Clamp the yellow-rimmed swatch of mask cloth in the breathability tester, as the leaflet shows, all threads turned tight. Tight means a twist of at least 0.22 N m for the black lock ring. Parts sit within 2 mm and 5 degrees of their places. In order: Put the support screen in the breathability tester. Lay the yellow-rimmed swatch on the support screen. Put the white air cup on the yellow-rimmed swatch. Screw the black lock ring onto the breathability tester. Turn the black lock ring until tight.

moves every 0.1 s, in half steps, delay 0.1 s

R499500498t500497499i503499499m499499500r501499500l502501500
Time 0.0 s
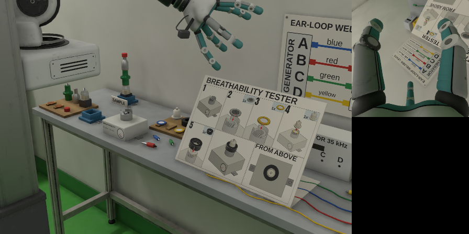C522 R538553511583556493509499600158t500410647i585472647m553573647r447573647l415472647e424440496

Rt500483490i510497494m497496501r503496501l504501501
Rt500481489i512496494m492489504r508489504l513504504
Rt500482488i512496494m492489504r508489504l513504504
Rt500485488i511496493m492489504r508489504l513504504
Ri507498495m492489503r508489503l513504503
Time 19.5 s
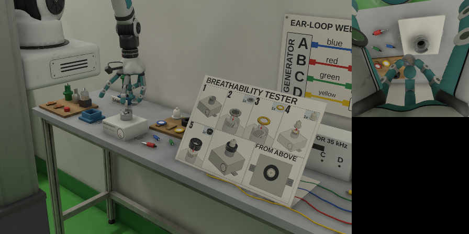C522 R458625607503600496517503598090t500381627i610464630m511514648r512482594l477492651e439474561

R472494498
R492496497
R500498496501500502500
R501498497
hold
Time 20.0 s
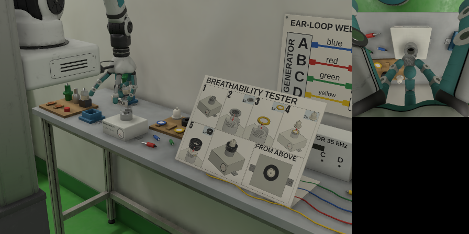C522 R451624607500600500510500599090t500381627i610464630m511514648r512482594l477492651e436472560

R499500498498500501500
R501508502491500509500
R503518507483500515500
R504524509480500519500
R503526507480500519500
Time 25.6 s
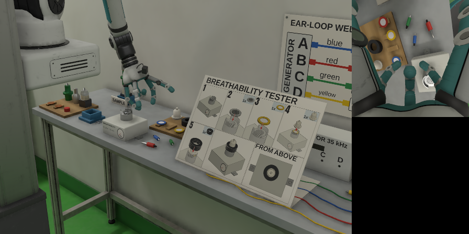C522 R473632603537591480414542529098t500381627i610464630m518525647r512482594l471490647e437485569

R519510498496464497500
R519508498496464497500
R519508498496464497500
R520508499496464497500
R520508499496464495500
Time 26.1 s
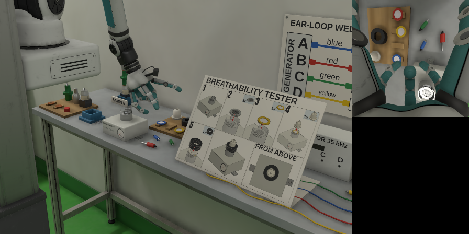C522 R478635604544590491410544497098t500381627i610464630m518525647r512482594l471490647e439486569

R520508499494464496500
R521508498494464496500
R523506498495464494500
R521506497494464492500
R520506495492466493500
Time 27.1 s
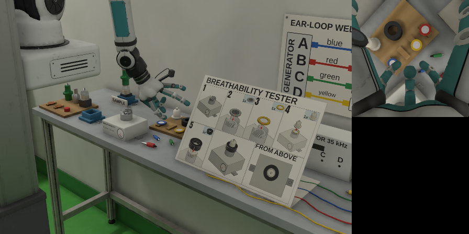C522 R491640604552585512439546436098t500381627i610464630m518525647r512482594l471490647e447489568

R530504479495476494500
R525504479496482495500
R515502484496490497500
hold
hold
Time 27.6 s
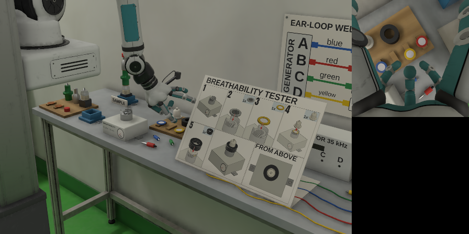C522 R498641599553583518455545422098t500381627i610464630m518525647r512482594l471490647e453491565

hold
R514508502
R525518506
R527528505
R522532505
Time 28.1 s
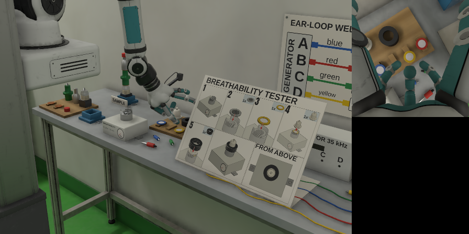C522 R500643600553583517455545422098t500381627i610464630m518525647r512482594l471490647e455493566

R515530504
R507526501
R502522499
R501518497
R500514496
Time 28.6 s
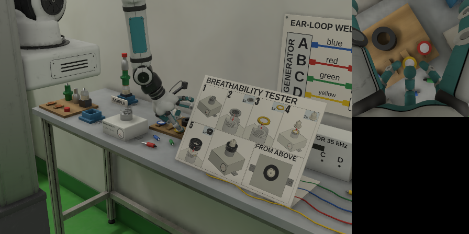C522 R504652602553583517455545422098t500381627i610464630m518525647r512482594l471490647e458501567

R499510498
hold
R499500498
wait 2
Rm498497501l503501501
Rm495494497l507503497
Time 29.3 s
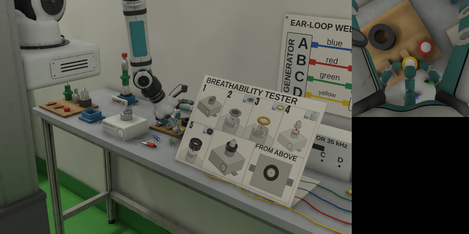C522 R504654602553583517455545422098t500381627i610464630m518525647r512482594l471490647e458504568

Rl507503497
Rm496494497l507503497
Rm495494497l507503497
hold
hold
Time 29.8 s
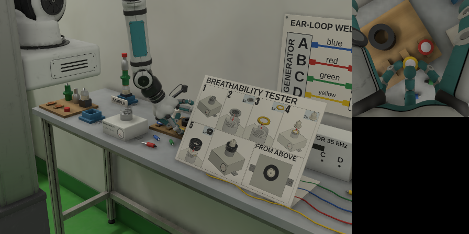C522 R504654602553583517455545422094t500381627i610464630m516520645r512482594l476491646e458504568

hold
Rm495496497l506504497
hold
hold
R501490497
R501478497
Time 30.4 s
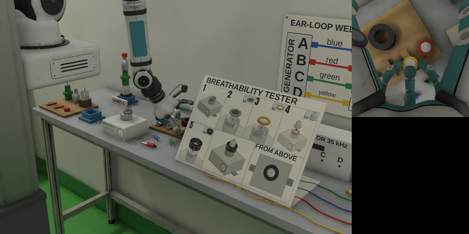C522 R504654602553583517455545422094t500381627i610464630m516520645r512482594l476491646e458504568

R498464496
R494454496502498499500
R481448498501494497500
R466446499501490497500
R444448498500486496500
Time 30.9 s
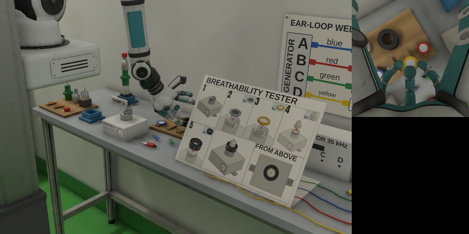C522 R503646601553583519457546422094t500381627i610464630m516520645r512482594l476491646e456495566

R424452499501482493500
R412458498502478495500
R408462498501478497500
R407464496500476500500
R406466494498476501500
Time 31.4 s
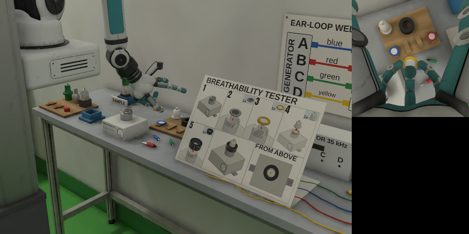C522 R484633602553580528472548417094t500381627i610464630m516520645r512482594l476491646e442482565

R408470493499476503500
R411476494500476504500
R420488495498478505500
R429500496498482505500
R446512499498486505500
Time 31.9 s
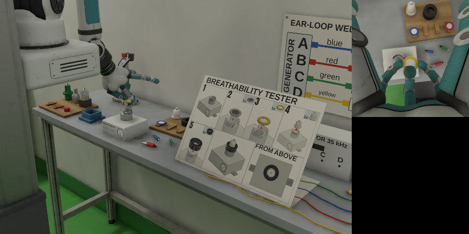C522 R456626602543581539492547412094t500381627i610464630m516520645r512482594l476491646e427474563

R461520501497488504500
R478514500
hold
R501498497501500502500
hold
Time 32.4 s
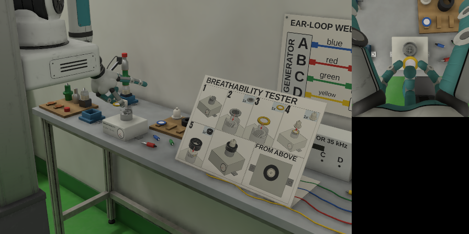C522 R447629602538583541499545411094t500381627i610464630m516520645r512482594l476491646e422476565

hold
R511506513
R523514524
R526520527
R523520524
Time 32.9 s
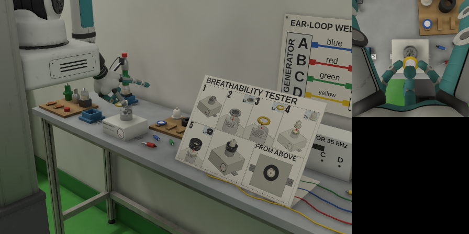C522 R449631605538583541499545411094t500381627i610464630m516520645r512482594l476491646e424478566

R516520515
R508518507
R503516501
R502512499
R501510497
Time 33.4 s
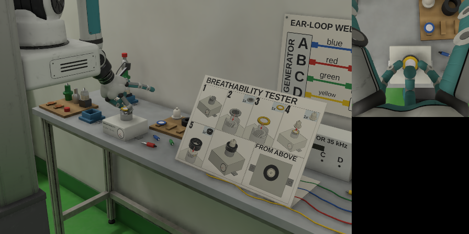C522 R453637610537583541499545411094t500381627i610464630m516520645r512482594l476491646e428484570

R501508497
R499504498
hold
hold
R501500497
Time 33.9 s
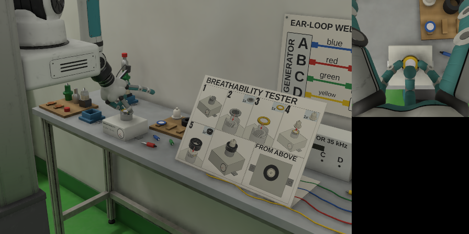C522 R453639610538583541499545411094t500381627i610464630m516520645r512482594l477491645e428486571

hold
hold
Rm502503500l497499500
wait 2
Rm501503500l497500500
Rm501503500l496499500
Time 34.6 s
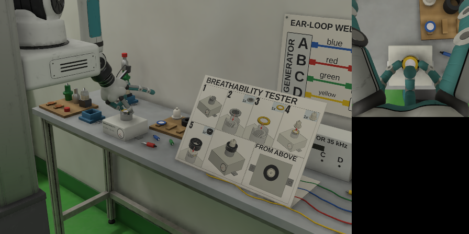C522 R453639610537583541499545411095t500381627i610464630m517521644r512482594l474490645e428486571

Rm501504500l497499500
Rm502505501
Rm501502502l500501501
Rm500500501
Rm499499501
hold
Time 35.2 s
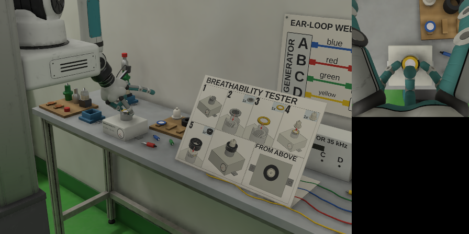C522 R453639610537583541499545411098t500381627i610464630m518525646r512482594l471490646e428486571

hold
R500478496
R501460497
R507452501503500496500
R517454507506502495500
R532468516511504490500
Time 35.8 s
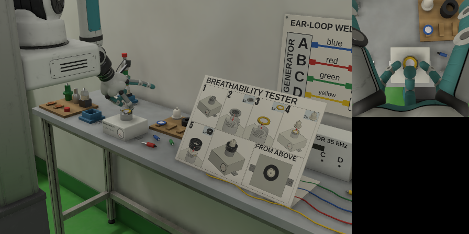C522 R454632610538582542499546411098t500381627i610464630m518525646r512482594l471490646e427480568

R550486525514506487500
R565506533511506486500
R575520539510508488500
R583528542511510490500
R587528542511508490500
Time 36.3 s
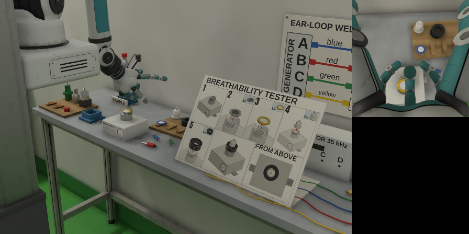C522 R469630618549573547500554416098t500381627i610464630m518525646r512482594l471490646e434484569

R581526539512508488500
R573524536514508487500
R559520529514506487500
R544514523512504488500
R523506511
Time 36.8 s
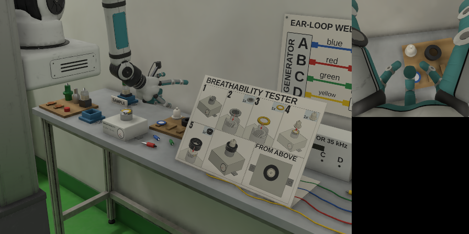C522 R490638629560562550500563422098t500381627i610464630m518525646r512482594l471490646e444500573

R507500501
hold
hold
R516512510
R531524523500498500500
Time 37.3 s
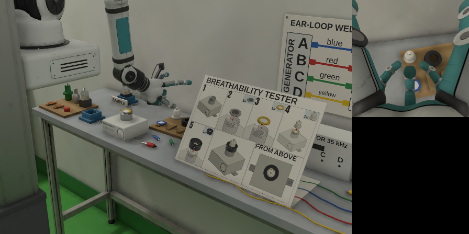C522 R493638631562559552501565424098t500381627i610464630m518525646r512482594l471490646e445503574

R533532526
R528534522502498499500
R520534513
R510532506
R503526501
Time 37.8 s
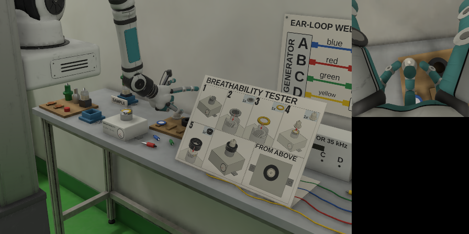C522 R501648638562559552502565424098t500381627i610464630m518525646r512482594l471490646e450514575

R499518498
R499508498
hold
hold
hold
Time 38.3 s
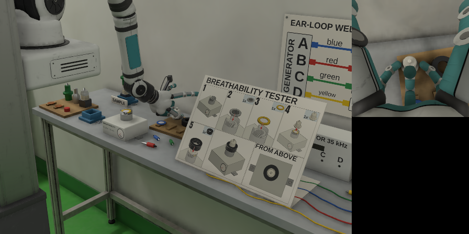C522 R501652638562559553502565424098t500381627i610464630m518525646r512482594l471490646e450519575

Rm498497501l503501501
Rm496494497l507503497
Rm496494497l507503497
Rm496494497l507503497
Rm496495498l506502498
Rm496495498l506502498
Rm496495497l507502497
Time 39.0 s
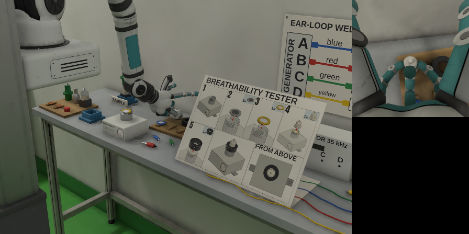C522 R501652638562559553502565424093t500381627i610464630m514518644r512482594l479493644e450519575

hold
hold
R501486497l505503497
R500474496
R497460493
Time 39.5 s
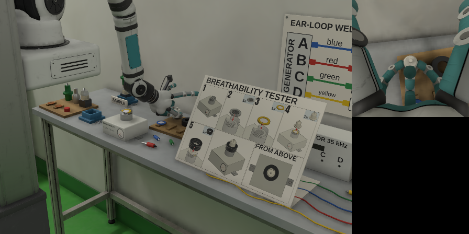C522 R501651638562559553502565424092t500381627i610464630m514517644r512482594l480492644e450518575

R488450490500498500500
R471444476498496501500
R452444461499496503500
R435446449497494504500
R426452443496494502500
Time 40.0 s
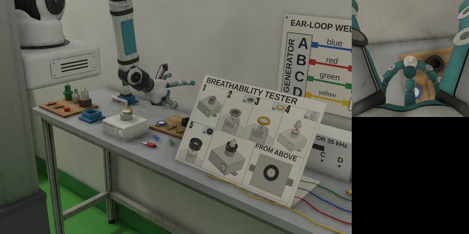C522 R495638633560560554504565424092t500381627i610464630m514517644r512482594l480492643e447503573

R420458441498494501500
R418462440498494501500
R417464438498494501500
R418466435500492500500
R417472434502492499500
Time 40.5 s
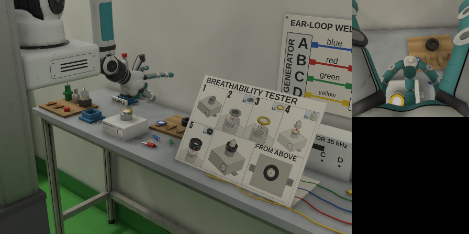C522 R472627618555561556508563423092t500381627i610464630m514517644r512482594l480492643e435487570

R415478435502492499500
R418490440504492498500
R426502444504492498500
R440510454502492499500
R456512464502494499500
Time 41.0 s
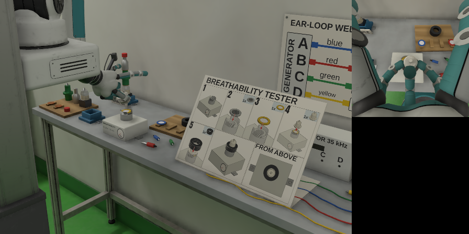C522 R450623601551559562514565425092t500381627i610464630m514517644r512482594l480492643e418484571

R477508480
R494502492500498500500
R501498497
hold
R503500501
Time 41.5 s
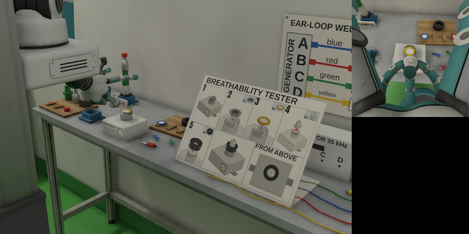C522 R444625597550559564517565426092t500381627i610464630m514517644r512482594l480492643e412487573

R516506519
R530512539
R538518546
R533520542
R522518527
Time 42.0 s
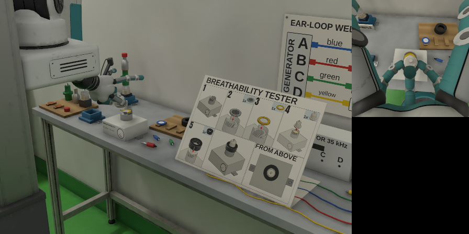C522 R449628604550559564517565426092t500381627i610464630m514517644r512482594l480492643e418489574

R511518514
R504516505
R502512499
R501508497
R501508497
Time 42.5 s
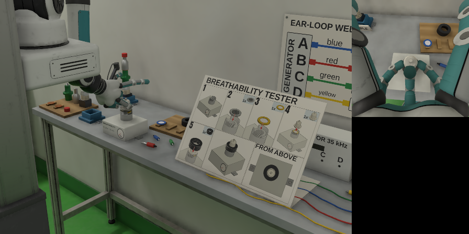C522 R453632609550559564517565426092t500381627i610464630m514517644r512482594l480492643e422494576

hold
hold
hold
Rm502503500l497499500
hold
Rl497499500
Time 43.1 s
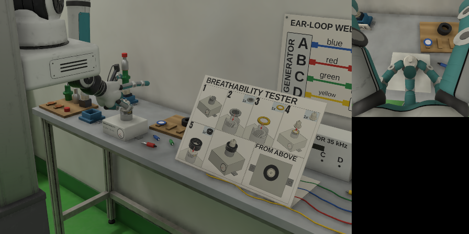C522 R453634609550559564517565426093t500381627i610464630m515517643r512482594l479491643e422495576

Rm502503500l497499500
Rm502504501l496500500
Rm503505502l493499502
Rm501503502l495500502
Rl498500502
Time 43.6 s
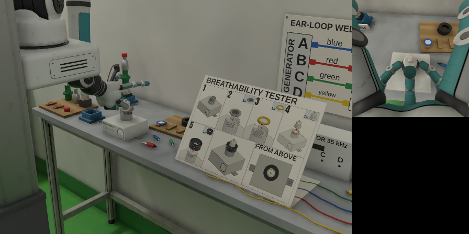C522 R453634609550559564517565426097t500381627i610464630m518523644r512482594l473490644e422496576

Rm499501502l499500502
Rm500501501
Rm500501501
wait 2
R497488495
R497478493
R495466489
R490456485
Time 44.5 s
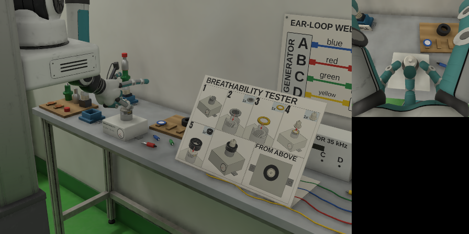C522 R452631608550559564517565426098t500381627i610464630m518525646r512482594l471490647e422493575

R485452478
R484454477
R485464478
R489474483
R495486489
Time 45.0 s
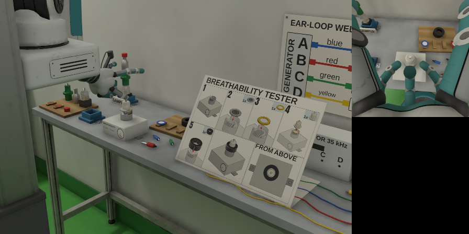C522 R448620603550559564517565426098t500381627i610464630m518525646r512482594l471490647e418482570

hold
R499498498
hold
R503498496500502500500t500520515i478507515m507510500r494509520l488497500
R513494496498506501500t500534519i470510516r470542550
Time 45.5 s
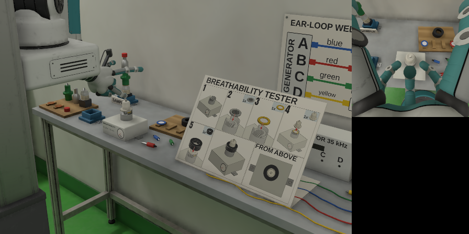C522 R448619603550559564517565426098t500382628i610464630m518525647r512483594l471490647e417480569

R525488497494512501500t500533515i470510513r464551549l490497500
R539484499490518503500t500523506i479507505
R552484502489522505500t500514502i486504502
R563488505487528506500t500512500i489503501
R566492508486532507500t500511500i489503500
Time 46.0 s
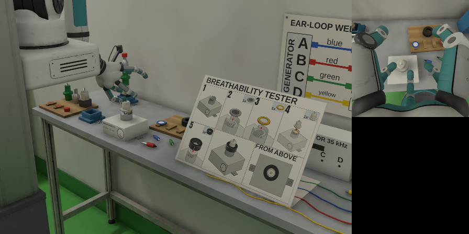C522 R458617603557565551503560420091t500424647i573476647m525534647r476533646l459487647e421475565

R566502512486534511500t500511500i489504500
R566510517488534512500t500511500i489504500
R564522522490534512500t500511500i489504500
R563534525490534512500t500511500i489504500
R565540524491534513500t500511500i489503500
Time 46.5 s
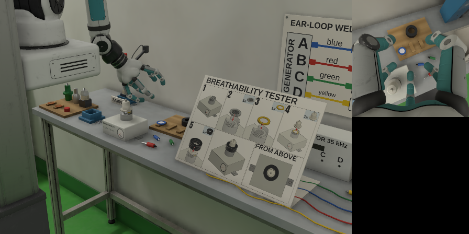C522 R476621607561576523471548417080t500441647i556482647m525535647r475534647l459487647e431474563

R565542524493534512500t500511500i489503500
R562542523495534513500t500510500i490503500
R559538520496532515500t500503499i496502499m497496499r503496499l505502499
R553530519497532517500t500501500i499500500m500501500r499500500l500500499
R547524515499530521500t500502500i498501500m501501500r499501500l499500500
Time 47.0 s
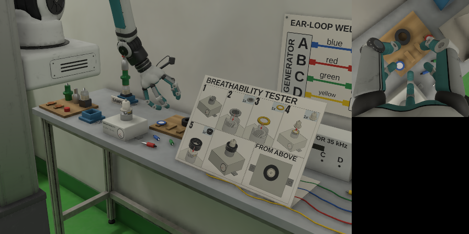C522 R494632614554584500440538429069t500454646i543486646m524533646r476533646l461487646e442488569

R542518513502528523500t500504499i496501499m499498499r501498499l502501499
R539514512505526524500t500507499i490503498m494492498r506492498l509503498
R538512510506526526500t500501500i499500500m501501500r499501500l499499500
R537512511509524527500l496498501
R534512510511522528500
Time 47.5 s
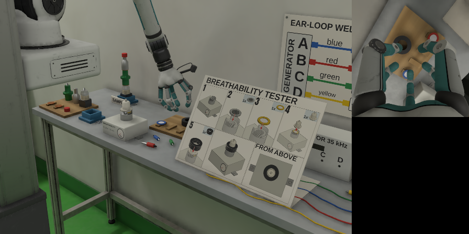C522 R503638617534594491419524447060t500459646i537488645m522530645r478529645l465489645e454497568

R531514509512522530500i502500501
R530512508511520528500
R527512505510516526500
R520508504510512522500
R515504504508508516500
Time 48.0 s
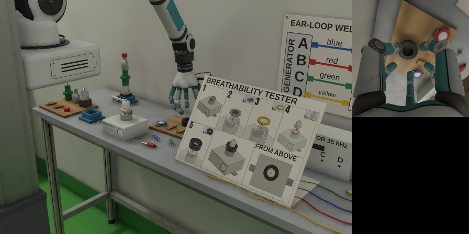C522 R511642621507600496406506465069t500457646i541487647m525535646r475534646l459487646e465506564

R509500500504504509500
hold
hold
hold
hold
R498512496
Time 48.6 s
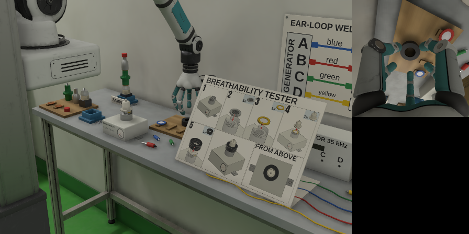C522 R513643621500600500405500469070t500457646i541487647m525535646r475534646l459486646e469509563

R498528496
R498536496
R499534498
R498532496
R501526497
